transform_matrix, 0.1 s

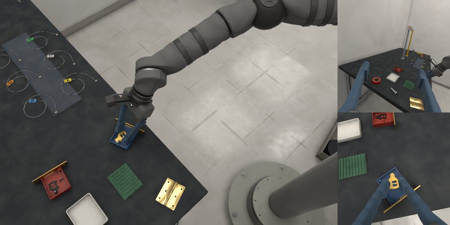R 767 -8 28, 35 35 -87, 70 -71 0, 25. L 506 362 273, 97 -24 -7, -24 -97 -1, 124. Camera 582 325 799, 6 -48 -87, -99 -12 0
right matrix: 0.615 0.704 0.355 0.767 0.612 -0.710 0.348 -0.008 0.497 0.003 -0.868 0.028; gripper: 0.025
left matrix: 0.066 -0.244 0.968 0.506 -0.025 -0.970 -0.243 0.362 0.998 -0.009 -0.070 0.273; gripper: 0.124

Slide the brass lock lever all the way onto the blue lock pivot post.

right matrix: 0.616 0.704 0.354 0.767 0.612 -0.710 0.347 -0.008 0.496 0.003 -0.868 0.026; gripper: 0.019
left matrix: 0.066 -0.244 0.968 0.506 -0.025 -0.970 -0.243 0.362 0.998 -0.008 -0.070 0.273
